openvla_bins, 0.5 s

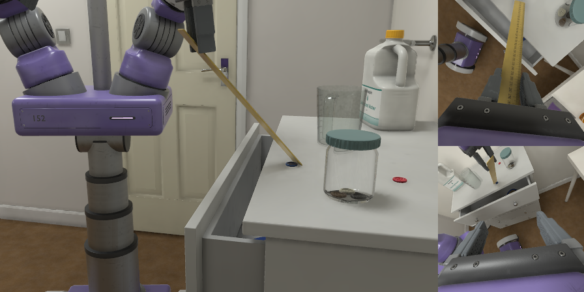R -347 -231 687, 77 62 13, -27 51 -82, 94. L -29 -171 699, 11 95 30, 34 25 -91, 36. Camera 246, 0 -97 -26

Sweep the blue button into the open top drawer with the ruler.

128 128 128 128 128 128 255 84 118 109 124 125 141 1
